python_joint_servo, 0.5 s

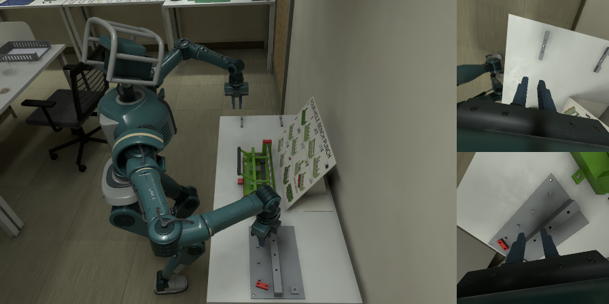R joints 84 81 -88 100 -92 86 -117, 408 -458 93, 0 -1 -100, 70 72 0, 31. L joints 105 52 -104 102 98 -86 -54, 464 250 150, 0 0 -100, 98 -22 0, 20. Torso joints 331. Base. Camera 217 -1004 1007, 11 73 -67, 98 -19 -4
right.servo_j([1.465, 1.416, -1.533, 1.741, -1.608, 1.508, -2.043])
right.gripper.move(0.031)
left.servo_j([1.837, 0.907, -1.820, 1.783, 1.717, -1.500, -0.940])
left.gripper.move(0.020)
torso.move(0.331)
base.move(0.000, 0.000, 0.000)

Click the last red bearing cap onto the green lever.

right.servo_j([1.375, 1.529, -1.543, 1.527, -1.579, 1.408, -2.590])
